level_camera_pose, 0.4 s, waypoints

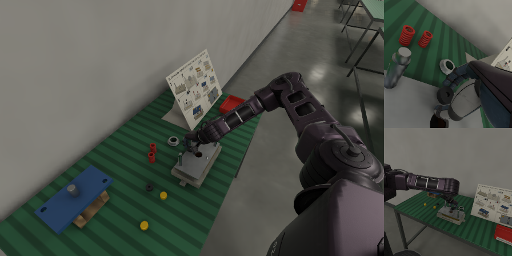R 27 628 524, 0 100 -1, -63 1 77, 36, tips 13 15 104, 20 63 105, 5 64 105, -8 34 56, -18 33 50. Base. Camera 1493, 4 69 72, 100 -5 0
R507657381500600499437501577036t500500500i500500500m500500500r500500500l500500500 B500500500

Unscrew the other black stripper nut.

R507657381500600499437501577008t501520496i499489498m500489498r500500497l500500498
